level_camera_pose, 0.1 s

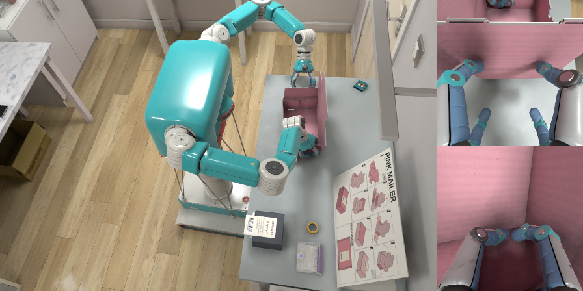R 227 1330 764, 40 92 -2, 59 -27 -76, 10, tips 0 -11 121, 12 0 118, 0 13 122, -14 0 118. L 215 1240 1031, -6 81 -59, -76 -42 -50, 90, tips 0 52 123, 53 0 123, 0 -52 123, -52 0 123. Base. Camera 2160, -11 85 52, 99 12 0
R557832441540592498559473424010t500500500i500500500m500500500r500500500 L554810508494581441424458450090t500500500i500500500m500500500r500500500 B500500500

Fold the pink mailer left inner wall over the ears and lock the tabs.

R557832441539592498559473424000t500515491i483503489m500473481r518503488 L554811503494581441424458450091i499500500
